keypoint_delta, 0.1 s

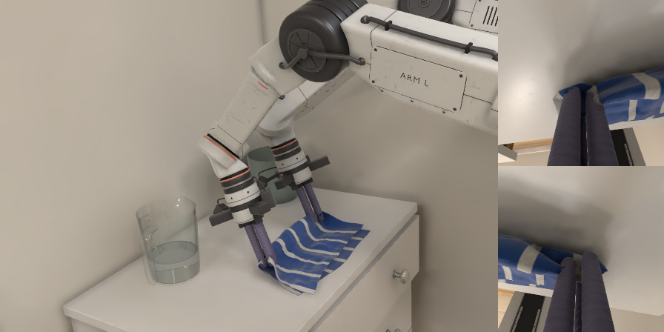R 97 554 1213, 30 94 -17, -44 29 85, 9. L -13 554 1034, 28 94 -19, 53 1 85, 9. Camera 1383, -3 32 95, 100 10 0

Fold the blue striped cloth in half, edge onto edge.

R500497504515491474487509527 L497496499515501524483499471
